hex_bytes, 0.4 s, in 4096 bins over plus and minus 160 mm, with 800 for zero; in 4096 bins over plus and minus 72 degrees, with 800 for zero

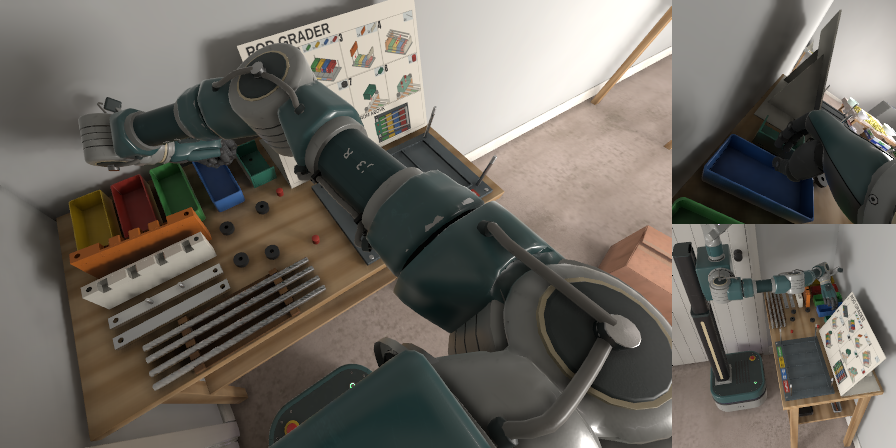R -260 496 471, 11 96 24, 82 -23 53, 13, tips 15 33 125, 24 61 126, 6 61 126, -10 40 66, -21 39 59. Base. Head -32 59. Camera 564, 0 85 52, 100 0 0

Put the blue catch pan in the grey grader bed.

7FA80C865800800800DCA800800800800800800800800800800800800800800800800800800800800
